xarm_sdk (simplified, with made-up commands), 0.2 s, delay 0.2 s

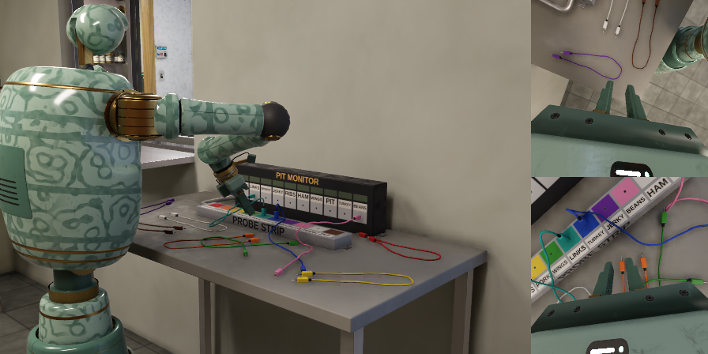R 479 -167 906, 46 -21 -86, -43 -91 0, 23. L 367 366 1083, 6 -29 -96, -98 -22 0, 23. Base. Camera -720 -1398 1311, 71 68 -18, 70 -72 0
right.set_servo_cartesian([478.6, -167.5, 906.1, -179.9, -30.1, -25.2])
right.set_gripper_position(177)
left.set_servo_cartesian([367.1, 366.4, 1083.4, 179.9, -17.1, -77.2])
left.set_gripper_position(177)
base.move(0.0, 0.0, 0.0)

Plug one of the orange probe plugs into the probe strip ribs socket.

right.set_servo_cartesian([477.7, -166.4, 894.8, -179.8, -29.8, -26.2])
left.set_servo_cartesian([367.1, 366.5, 1083.4, 179.9, -17.1, -77.2])
